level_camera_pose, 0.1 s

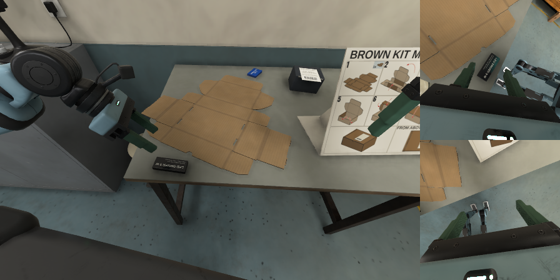R 342 186 174, 0 100 0, 98 0 -20, 110. L -148 295 262, 57 82 2, 21 -13 -97, 64. Base. Head 11 49. Camera 1213, 0 76 65, 100 0 0
R586546294500600500598500480110 L463574316557582502521487403064 B500500500 E500500

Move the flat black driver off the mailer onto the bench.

R586547294500600500598500480110 L459582314566575492493496400064
